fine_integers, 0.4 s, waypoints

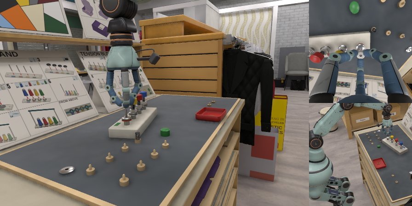R 579 49 106, 0 0 -100, 31 95 1, 16, tips 0 -16 146, 14 8 146, -14 8 146. Base. Camera 228 502 221, 48 -85 -21, -87 -49 -4
57860,4940,10590,4969,30985,75,1624,0,-1589,14612,1437,826,14605,-1392,766,14582,0,0,0

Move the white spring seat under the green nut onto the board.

56680,6767,12419,4704,31027,78,155,0,-1326,14497,871,561,14333,-932,579,14368,-18,6,1
